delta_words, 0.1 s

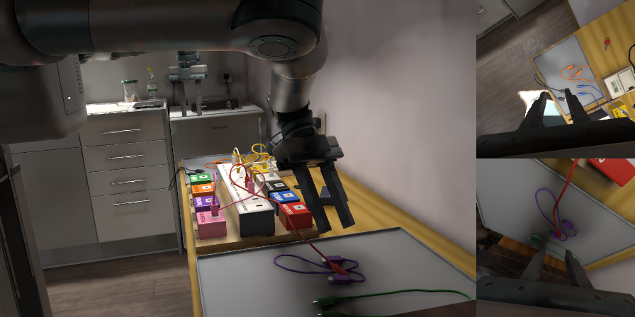R 156 298 611, 23 78 -58, 86 11 50, 46. L -179 187 1342, 0 100 0, 98 0 -18, 46. Base. Camera 400, -2 26 96, 100 6 0

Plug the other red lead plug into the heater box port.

R right 4 down 50 near 10 tipnear 3 cw 2 tipright 8 L down 1 B500500500
